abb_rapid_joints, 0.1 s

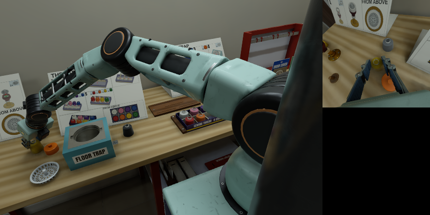R joints -20 81 48 60 -98 27 -121, 648 549 858, 51 44 -74, 64 -76 -1, 40. Torso joints 411. Base. Camera -105 216 1339, 81 -26 -52, -35 -93 -8
MoveAbsJ [-20.0,80.7,47.7,59.8,-98.0,27.2,-121.1], vmax, fine, tool0;
g_MoveTo 39.6;
Set_torso [410.7];
Set_base [0.0,0.0,0.0];

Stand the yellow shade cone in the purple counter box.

MoveAbsJ [-19.2,79.8,49.4,60.9,-98.0,28.6,-121.9], vmax, fine, tool0;
g_MoveTo 30.4;
Set_base [0.0,-0.1,0.0];
